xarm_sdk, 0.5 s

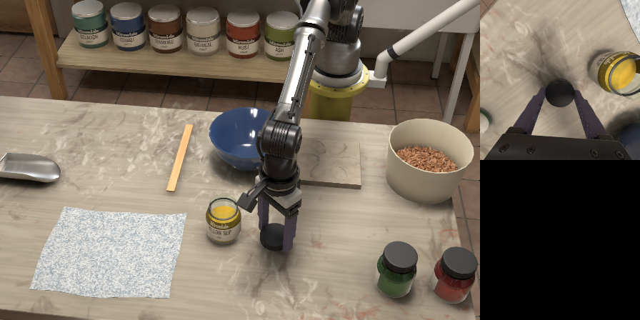R 549 -111 33, 0 0 -100, -67 -74 0, 56. Camera 1243 -90 881, -72 -9 -69, -12 99 0
arm.set_servo_cartesian([549.2, -111.0, 33.3, -179.8, -0.1, -42.3])
arm.set_gripper_position(597)

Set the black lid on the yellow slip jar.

arm.set_servo_cartesian([542.5, -142.7, 112.7, -179.8, -0.2, -45.7])
arm.set_gripper_position(457)
